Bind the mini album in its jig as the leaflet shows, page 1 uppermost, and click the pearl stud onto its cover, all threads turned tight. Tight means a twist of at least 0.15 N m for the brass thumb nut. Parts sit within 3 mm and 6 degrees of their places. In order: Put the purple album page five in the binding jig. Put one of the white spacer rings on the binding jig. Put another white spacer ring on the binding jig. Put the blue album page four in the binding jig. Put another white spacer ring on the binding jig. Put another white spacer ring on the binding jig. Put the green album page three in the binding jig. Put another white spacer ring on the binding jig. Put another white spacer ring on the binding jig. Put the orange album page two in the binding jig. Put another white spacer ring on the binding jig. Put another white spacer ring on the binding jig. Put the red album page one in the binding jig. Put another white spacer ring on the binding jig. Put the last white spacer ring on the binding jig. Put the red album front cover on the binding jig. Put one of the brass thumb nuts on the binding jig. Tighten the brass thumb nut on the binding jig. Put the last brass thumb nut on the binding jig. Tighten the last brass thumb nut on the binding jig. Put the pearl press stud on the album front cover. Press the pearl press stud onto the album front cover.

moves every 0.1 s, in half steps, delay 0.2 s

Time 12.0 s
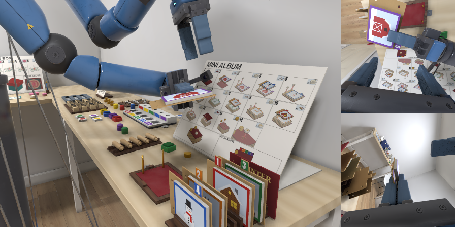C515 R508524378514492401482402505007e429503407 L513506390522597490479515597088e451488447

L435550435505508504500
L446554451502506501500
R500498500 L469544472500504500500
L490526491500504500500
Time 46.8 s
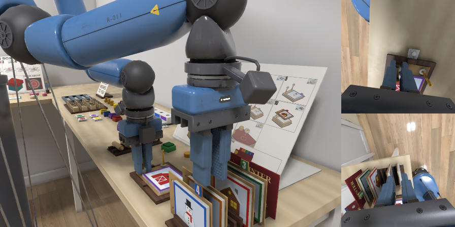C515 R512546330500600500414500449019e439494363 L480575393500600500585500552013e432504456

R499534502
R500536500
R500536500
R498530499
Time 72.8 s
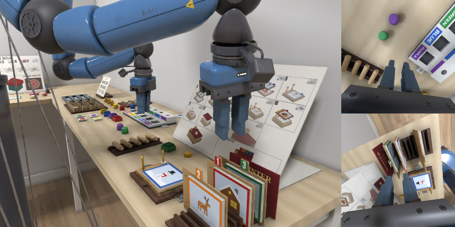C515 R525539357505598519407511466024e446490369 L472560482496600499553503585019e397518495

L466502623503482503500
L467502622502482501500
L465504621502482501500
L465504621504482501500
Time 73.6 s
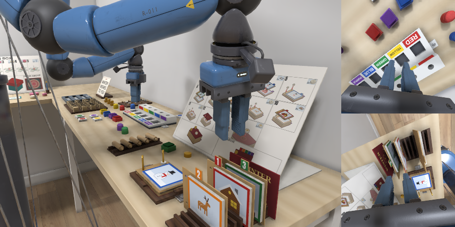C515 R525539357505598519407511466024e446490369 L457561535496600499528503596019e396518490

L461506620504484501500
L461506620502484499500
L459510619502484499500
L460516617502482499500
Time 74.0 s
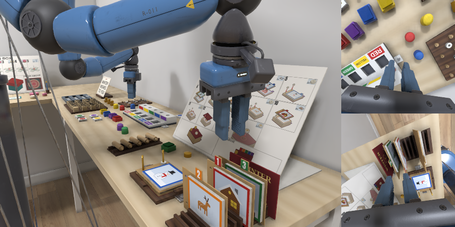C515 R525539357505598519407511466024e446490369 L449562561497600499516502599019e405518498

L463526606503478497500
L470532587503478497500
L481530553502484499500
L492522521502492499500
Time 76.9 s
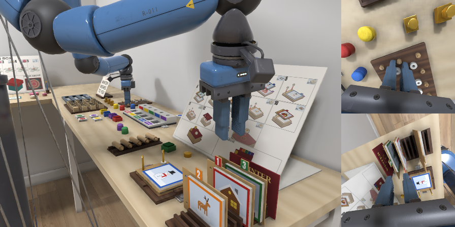C515 R525539357505598519407511466024e446490369 L438577593500600500494500600014e411514518

L506452481499508502500
L514440460498516506500
L524448426498520506500
L535464394498522506500
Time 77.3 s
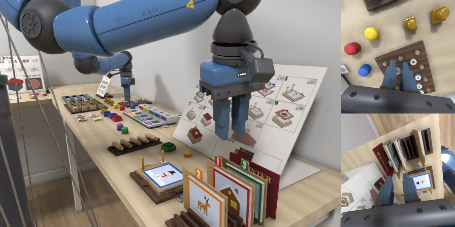C515 R525539357505598519407511466024e446490369 L438570591500600500497500600014e411515517

L539480380496520505500
L538490376497518503500
L538496376497516503500
L536498375497516503500
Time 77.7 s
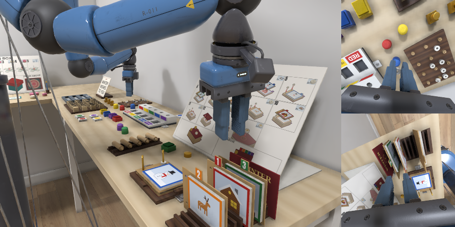C515 R525539357505598519407511466024e446490369 L445562571495600499512501599014e408517504

L534498375498516501500
L534498377496516499500
L532498374496516499500
L531496374498518499500
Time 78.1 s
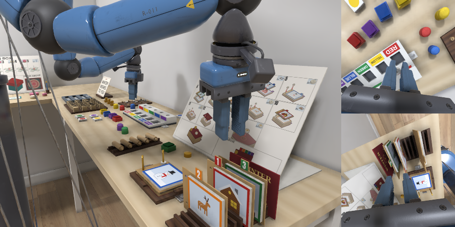C515 R525539357505598519407511466024e446490369 L454561543493600499524502597014e400518491

L529496373498518499500
L527498372496518499500
L527498372496518499500
L525498372497518497500
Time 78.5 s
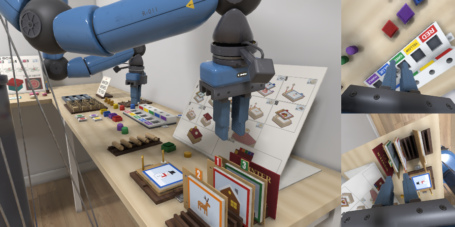C515 R525539357505598519407511466024e446490369 L460560516493600500537503593014e391517490

L522498373497518497500
L521500371497516497500
L521500371497516497500
L521500371499518498500
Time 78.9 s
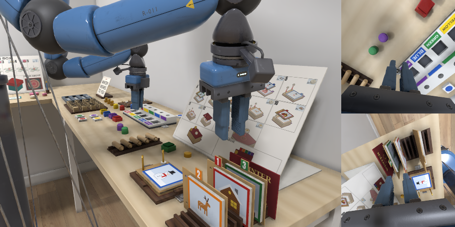C515 R525539357505598519407511466024e446490369 L466559488494600500549503587014e391517495

L519500370499518498500
L519500370497518497500
L519500370496516499500
L520500368498516499500
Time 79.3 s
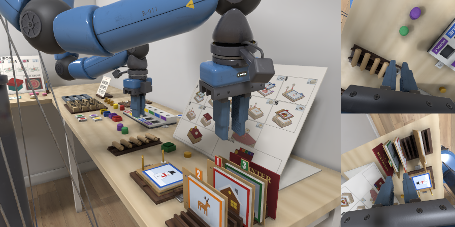C515 R525539357505598519407511466024e446490369 L470559460496600501560502580014e403518494

L520500368499516498500
L519498370499516498500
L519498370499518498500
L519498370497518497500
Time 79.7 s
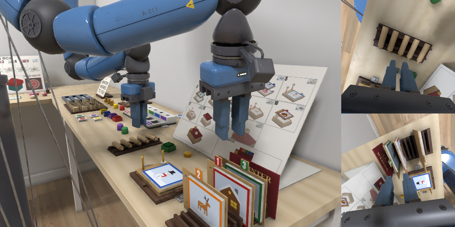C515 R525539357505598519407511466024e446490369 L474559432497600501570501571014e416516482

L520502375497520497500
L518506387499524498500
L512508424498520499500
L504508464498514499500
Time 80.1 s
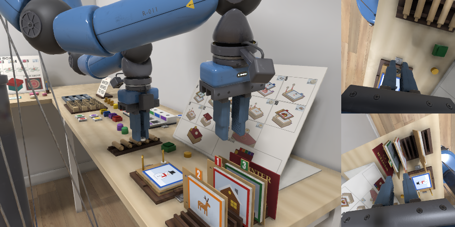C515 R525539357505598519407511466024e446490369 L479559404499600501579500561014e428509464

L501506490
hold
hold
hold
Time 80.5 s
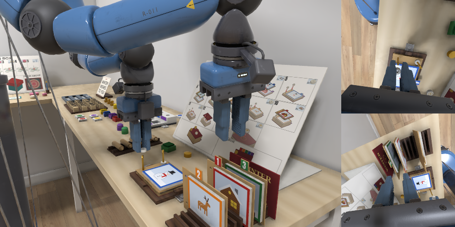C515 R525539357505598519407511466024e446490369 L480561393500600501586500552014e432505456

L499504502
L496508505
L495510509
L496508507
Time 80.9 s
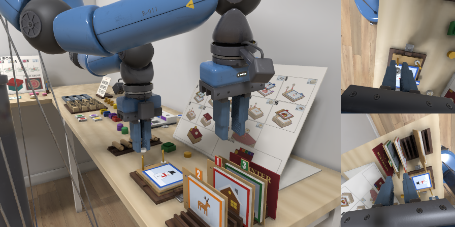C515 R525539357505598519407511466024e446490369 L480561393500600500586500552014e431505457

L497506503
L498508501
L500508500
L500510500
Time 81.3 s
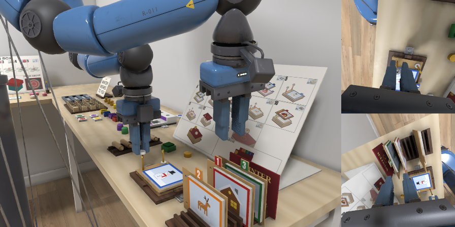C515 R525539357505598519407511466024e446490369 L479563395500600500585500552014e430506458

L500518500
L500526500
L500528500
L500528500
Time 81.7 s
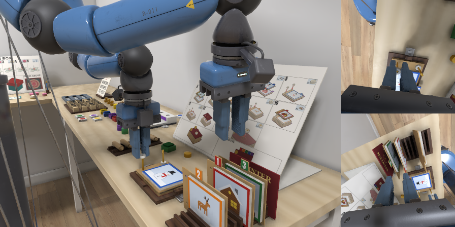C515 R525539357505598519407511466024e446490369 L479566395500600500585500552014e430506458

L500526500
L500520500
L500510500
L500502500
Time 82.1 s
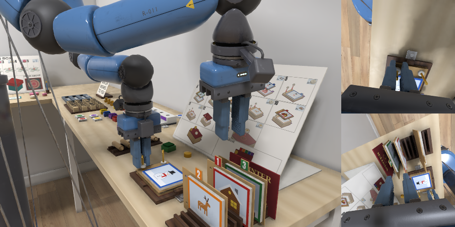C515 R525539357505598519407511466024e446490369 L479573395500600500585500552014e431505458

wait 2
L498500499500500500504
hold
L500498500
hold
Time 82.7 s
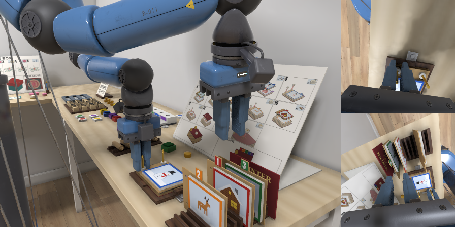C515 R525539357505598519407511466024e446490369 L479574395500600500585500552014e431505457

hold
hold
L500494500
L500482500
R503500497496498499500 L499462502501502498500
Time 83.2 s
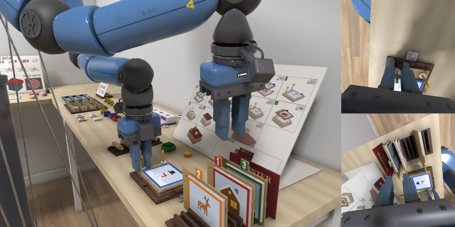C515 R525539357505598519407511466024e446490369 L479574395500600500585500552018e431505457

R510502495488496499500 L499440502501504496500
R520504489478494496495 L504436507505516489500
R528504483464488494500 L511450520512532481500
R533506480460484495500 L516462530518544474540
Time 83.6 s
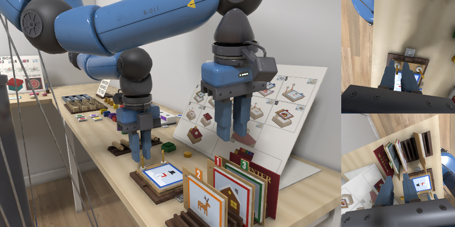C515 R526539356505599515407510464024e447490370 L479566395501600500586499551018e430506458

R535510481462484495500 L522468538520546473540
R526516483472486496500 L525472543520546473540
R514524489485492496500 L526474545521546471540
R504522495 L525472543523546471540
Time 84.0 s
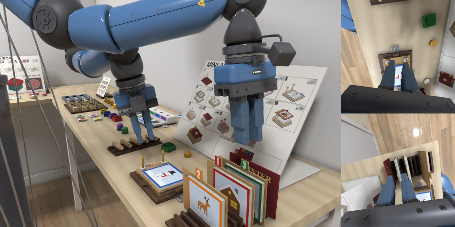C515 R533541352509599489412502453019e450488375 L483556401521597509595478522018e426509461

R501510498498500499500 L524470540523546471540
L522470540523544471538
R499498502 L522470540525542472500
L524470538527542472500
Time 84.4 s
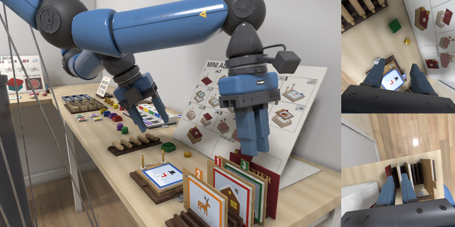C515 R535545350511598482414500449019e450488376 L489550410545588512589457483058e419513469

L527470537527542470500
L524470538527542470500
L522470538529542473500
L522470538529542473500
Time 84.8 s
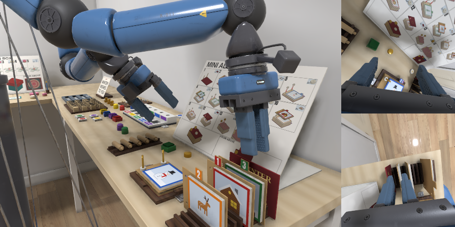C515 R535545351511598482414500449019e450488376 L494543419567574510566447447087e412516479

L520468539529540471500
L522472533531538472500
L524480524529538473500
L521490512523530478500
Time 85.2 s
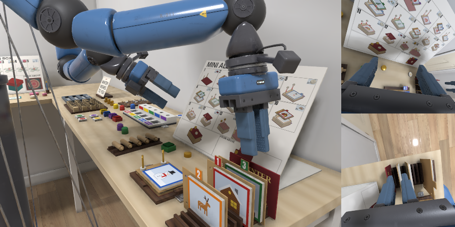C515 R535545351511598482414500449019e450488376 L499536428582557500533452419087e405518491

L518498503515518486500
L513502500509510492500
hold
hold
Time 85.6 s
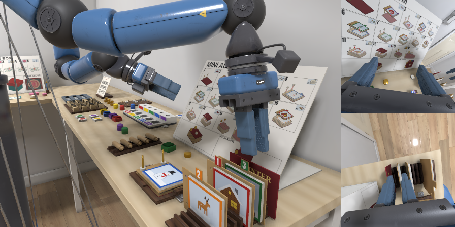C515 R535545351511598482414500449019e450488376 L504534431589544489507464407087e400518497

hold
R501512498
R501524496 L500500500
R504530495
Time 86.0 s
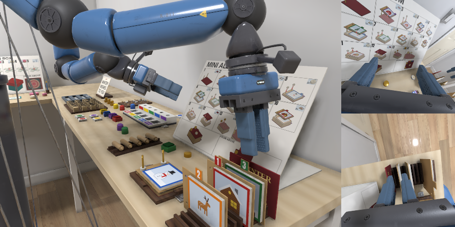C515 R535545351511598482414500449019e450488376 L505534431590542488504465406087e400518497

R504532493
R504534493
R502534494
R504528495
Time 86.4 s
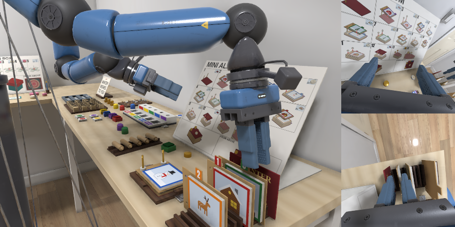C515 R535551349510598482414500449019e451486375 L505534431590543488504465406087e400518497

R504524495
R501518496
R501512498500500500488
hold
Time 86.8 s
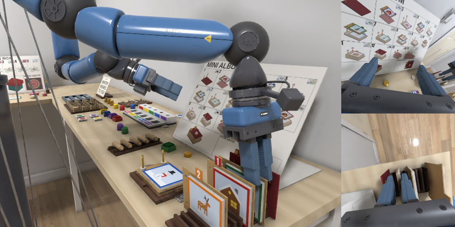C515 R536558348510598482414500449019e454483374 L505534431590543488504465406087e400518497

hold
R498500499
hold
hold
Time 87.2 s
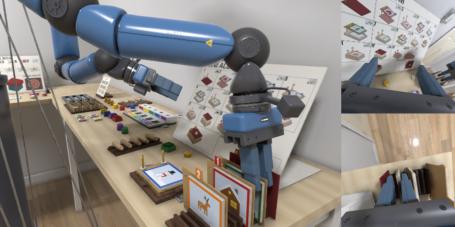C515 R536560348510598482414500449019e454482374 L505534431590543488504465406087e400518497

R500498500
R500494500
R500488500
R500478500
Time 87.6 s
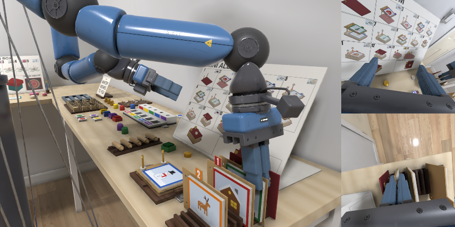C515 R536560348510598482414500449007e454482374 L505534431590543488504465406087e400518497

R500470500
R500456500
R499444502
R499428502
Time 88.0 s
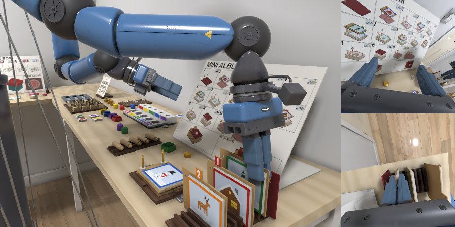C515 R536554348510598482414500449007e453484374 L505534431590543488504465406087e400518497

R498416501
R497416503506504502500
R492424514515510506500
R479446544530518513500
